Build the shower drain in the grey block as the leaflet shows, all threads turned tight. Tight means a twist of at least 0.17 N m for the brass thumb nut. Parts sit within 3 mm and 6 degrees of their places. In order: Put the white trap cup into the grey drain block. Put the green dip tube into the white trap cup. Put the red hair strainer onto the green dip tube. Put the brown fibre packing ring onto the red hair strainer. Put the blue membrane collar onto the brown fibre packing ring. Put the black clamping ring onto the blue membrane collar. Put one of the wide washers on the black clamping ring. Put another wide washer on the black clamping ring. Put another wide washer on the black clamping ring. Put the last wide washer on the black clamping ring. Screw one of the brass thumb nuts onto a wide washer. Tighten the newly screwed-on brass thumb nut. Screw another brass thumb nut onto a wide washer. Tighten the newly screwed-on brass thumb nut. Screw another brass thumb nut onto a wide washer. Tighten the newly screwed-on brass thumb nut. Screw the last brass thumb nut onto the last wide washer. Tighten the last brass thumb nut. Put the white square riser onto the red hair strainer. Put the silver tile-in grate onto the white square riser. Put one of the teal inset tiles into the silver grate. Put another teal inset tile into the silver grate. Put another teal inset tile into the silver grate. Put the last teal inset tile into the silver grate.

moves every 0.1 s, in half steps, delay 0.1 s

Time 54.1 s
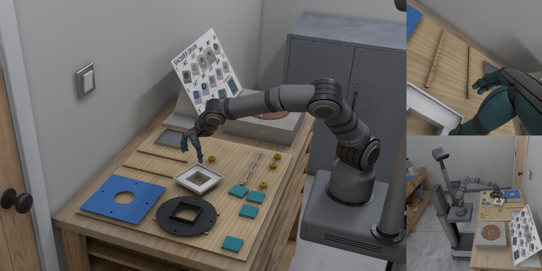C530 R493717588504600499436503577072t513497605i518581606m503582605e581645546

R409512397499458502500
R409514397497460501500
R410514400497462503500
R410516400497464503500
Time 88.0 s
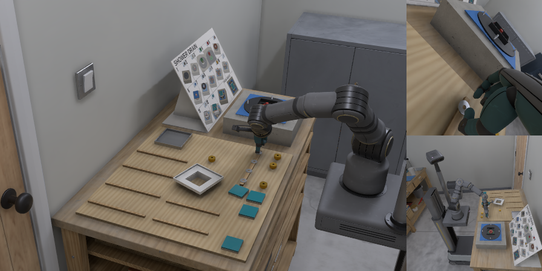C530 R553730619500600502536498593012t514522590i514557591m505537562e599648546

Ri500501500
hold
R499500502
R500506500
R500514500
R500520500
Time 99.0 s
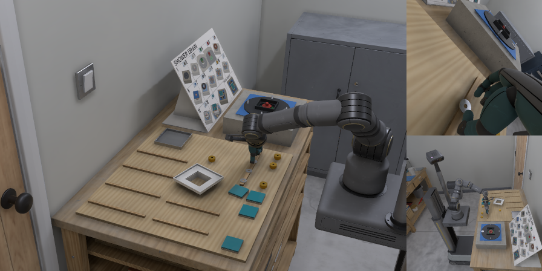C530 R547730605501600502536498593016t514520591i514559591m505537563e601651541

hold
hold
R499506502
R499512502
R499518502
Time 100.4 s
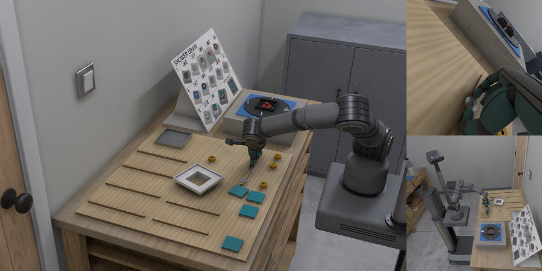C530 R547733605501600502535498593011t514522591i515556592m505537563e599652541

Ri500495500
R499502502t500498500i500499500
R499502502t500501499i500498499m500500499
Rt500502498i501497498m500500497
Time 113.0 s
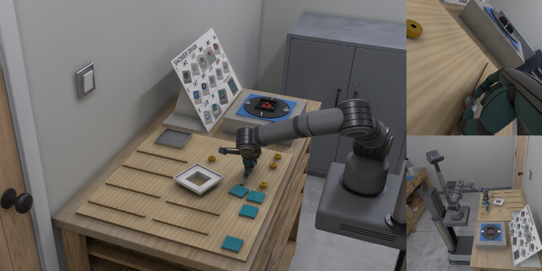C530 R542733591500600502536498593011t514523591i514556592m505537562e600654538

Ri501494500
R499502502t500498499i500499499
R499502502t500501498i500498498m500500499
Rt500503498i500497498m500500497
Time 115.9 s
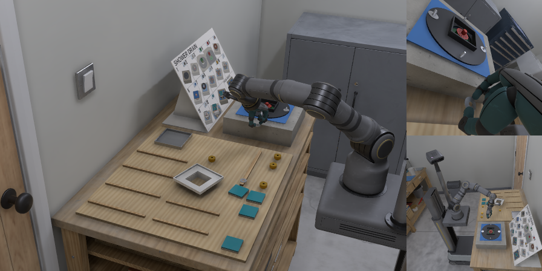C530 R553715639501600500581499558009t515524590i515553592m505538554e583654563

R528484603500530500500
R522494581501520503500
R514506554
R508512527502504501500
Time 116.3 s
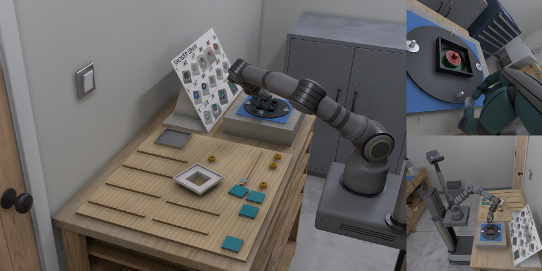C530 R557712658501600500591500541009t515524590i515553592m505538554e578659579

R502510510500502500500
hold
R501500503500500500500
hold
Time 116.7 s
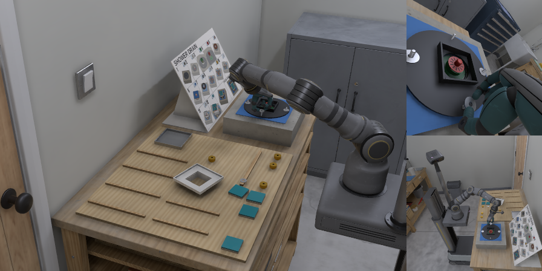C530 R558714661500600500592500539009t515524590i515553592m505538554e577660582

hold
R500500500
R500502500
R500504500
R500508500
R500510500
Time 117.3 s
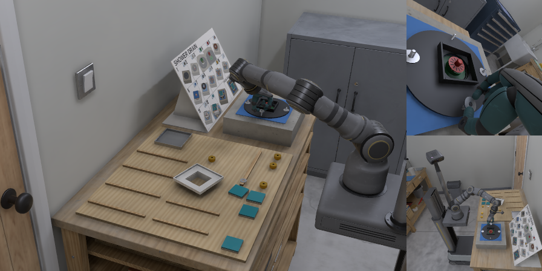C530 R558714661500600500592500539009t515524590i515553592m505538554e577660582

R500510500
R502512501
R502514501
R501514503
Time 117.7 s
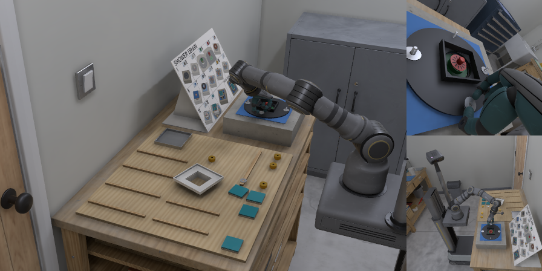C530 R558716661500600500592500539009t515524590i515553592m505538554e576661582

R499510502
R499506502
hold
hold
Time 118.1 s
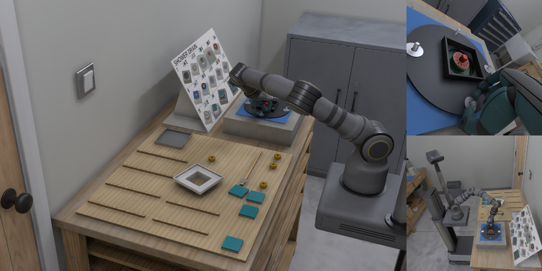C530 R558718661500600500592500539009t515524590i515553592m505538554e576661582

hold
Rt499502499
Rt500501500i500499500
Rt500499500i500501500
Rt500498500i500502500
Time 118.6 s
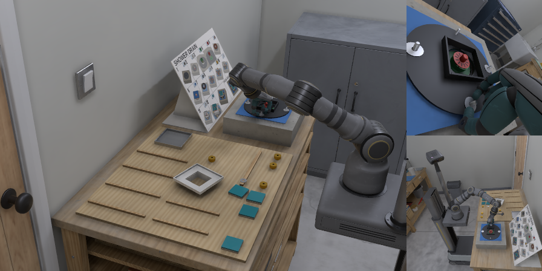C530 R558718661500600500592500539009t515524591i515553592m505538554e576661582

Rt500497500i500503500
Rt499496500i499505500m500499503
Rt499498500
Rt500499500
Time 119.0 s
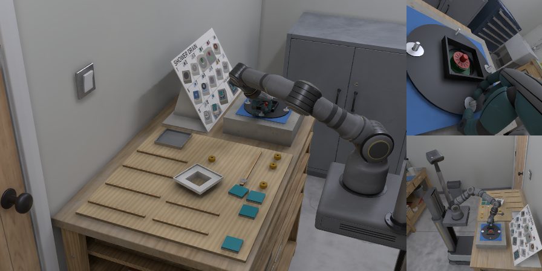C530 R558718661500600500592500539014t515521590i515556592m505537555e576661582

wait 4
R501500498i500501500
hold
hold
hold
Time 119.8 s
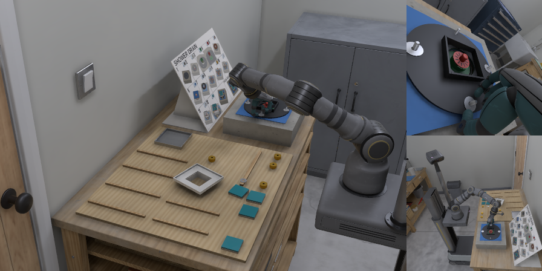C530 R558718661500600500592500539016t515520590i514559592m505537557e576661582

R502492501i500501499
R502484501
R501472503i500500499m500500502
R500466500i500499500m500500503
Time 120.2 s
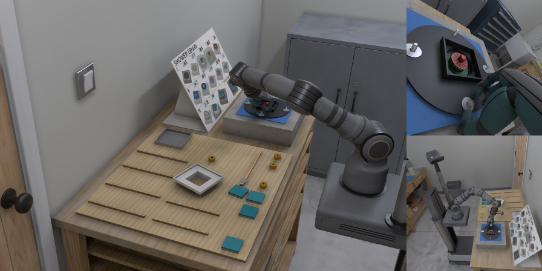C530 R558717661500600500592500539016t515520590i514560591m505537557e576661582

R499464493m500500504
R495468481500496500500m500500503
R487480455500490500500m500500502
R481494429500484500500e512484436
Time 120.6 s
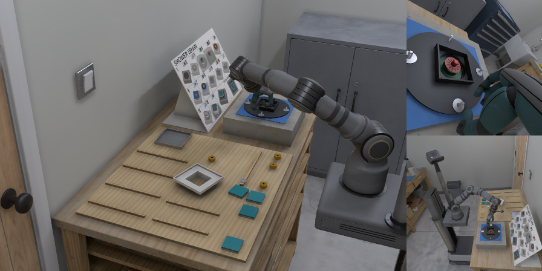C530 R558711659500600500591500540016t515520590i514559591m505537561e578659581

R474508404501478498500m500500501e518482416
R469518389501472498500e529482408
R466522381501468498500e537480409
R467524379498464499500e543482414
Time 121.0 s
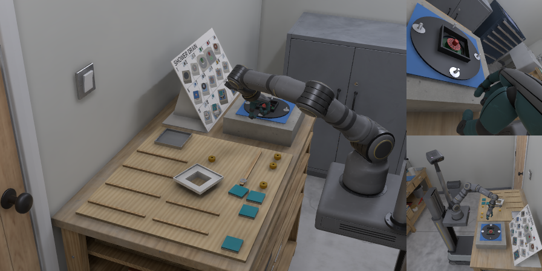C530 R553712642500600501585499553015t515520590i514559591m505537562e581655568

R467526379498462499500e545484419
R467526379498462499500e549486427
R467526379500462500500
R467526379500460500500
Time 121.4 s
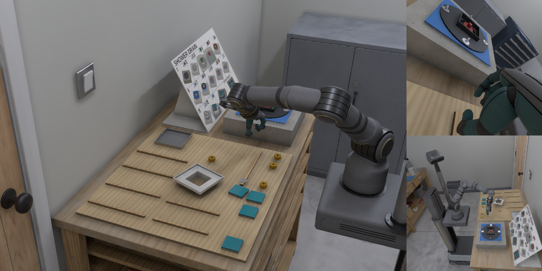C530 R548717621501600501571499571015t515520590i514559591m505537562e589652553

R467526379501460498500
R467526379501462498500
R466526381500464500500
R468528382498468499500
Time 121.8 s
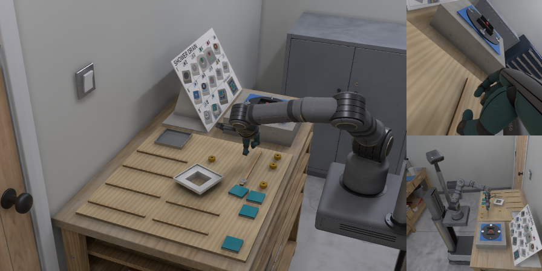C530 R542721600501600502552498585015t515520590i514559591m505537562e597652543

R468530391498472499500
R473530406498478499500
R481530433500484500500
R489528460
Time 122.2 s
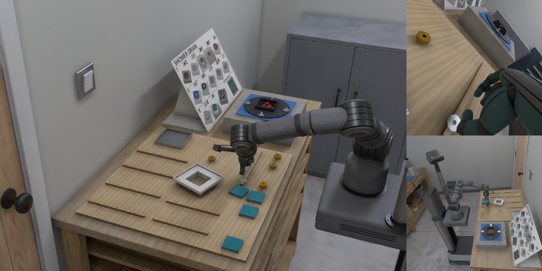C530 R537727581501600502538498593015t515520590i514559591m505537562e601654537

R496520483
hold
R499502502
hold
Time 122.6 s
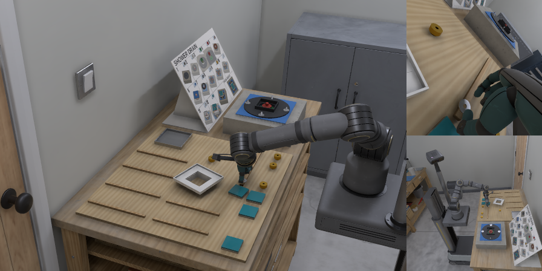C530 R536730577501600503536497593015t515520590i514559591m505537562e601656535

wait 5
R500498504
hold
hold
R499498502
hold
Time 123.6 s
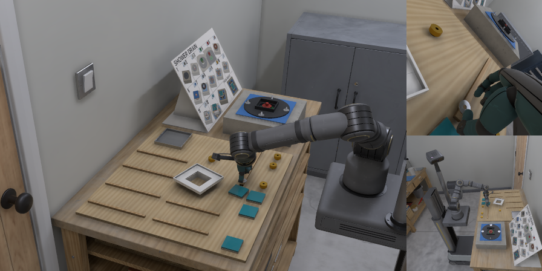C530 R536730577501600502536498593015t515520590i514559591m505537562e601656536

R499504502
R499510502
R499516502
R500520500
R500518500
